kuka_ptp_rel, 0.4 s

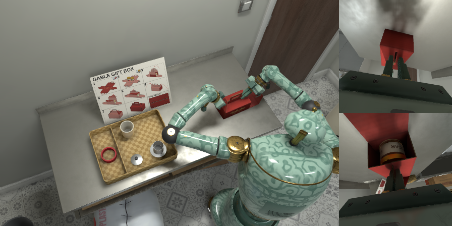R joints 95 -8 -69 51 140 -99 -36, 522 168 87, -38 60 -71, -85 -53 1, 3. L joints 95 88 -70 128 128 -76 3, 447 287 112, 31 -49 -82, 85 53 1, 14. Torso joints 206. Base. Camera -518 517 1561, 51 4 -86, 11 -99 2

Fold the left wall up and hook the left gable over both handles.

R: GRIP(0.0)
L: PTP_REL {A1 -0.98, A2 -2.38, A3 -0.63, A4 -0.08, A5 -3.13, A6 1.54, A7 1.56}
